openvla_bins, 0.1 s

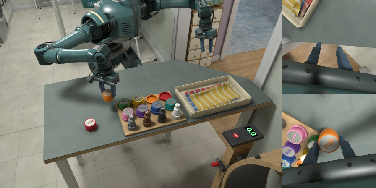R -155 -6 1072, 2 74 67, -89 -30 35, 50. L 373 -250 1276, 20 83 52, -69 -26 68, 39. Base. Camera 822, -2 -74 -67

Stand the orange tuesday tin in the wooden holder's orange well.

142 126 130 128 128 128 103 128 128 128 128 128 128 90 128 128 128
